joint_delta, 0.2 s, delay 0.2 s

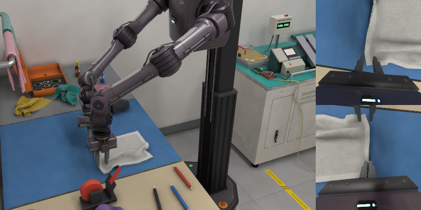R joints 52 -1 -70 29 -46 -6 6, 586 55 813, 15 47 -87, 99 0 17, 2. L joints 71 20 -114 48 -51 3 35, 587 210 818, 8 0 -100, -100 0 -8, 25. Torso joints 863. Base. Camera 838 1335 1744, -35 -79 -50, -91 41 -1

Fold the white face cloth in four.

R500500500499498500501498 L529504508510433532496500 B500500500
